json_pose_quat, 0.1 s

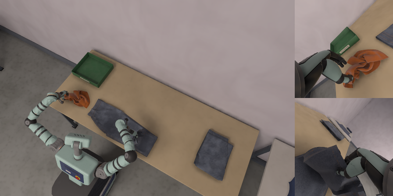R 500 -303 994, 0 -21 -98, -1 -98 21, 2, tips 13 26 105, 18 41 105, 2 41 107. L 509 446 1001, 0 -1 -100, -99 -17 0, 36, tips 13 -15 105, 17 -64 105, 3 -64 105. Base. Camera 99 -596 2741, 39 20 -90, 47 -88 2
{"right": {"position": [0.500, -0.303, 0.994], "rotation": [0.106, 0.994, -0.004, 0.002], "gripper": 0.002, "thumb": [0.013, 0.026, 0.105], "index": [0.018, 0.041, 0.105], "middle": [0.002, 0.041, 0.107]}, "left": {"position": [0.509, 0.446, 1.001], "rotation": [0.001, 0.763, -0.646, 0.003], "gripper": 0.036, "thumb": [0.013, -0.015, 0.105], "index": [0.017, -0.064, 0.105], "middle": [0.003, -0.064, 0.105]}, "base": [0.000, 0.000, 0.000]}

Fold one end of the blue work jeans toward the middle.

{"right": {"position": [0.500, -0.302, 0.994], "rotation": [0.109, 0.994, -0.004, 0.003], "gripper": 0.000, "thumb": [0.016, 0.059, 0.090], "index": [0.014, 0.019, 0.093], "middle": [0.005, 0.028, 0.099]}}
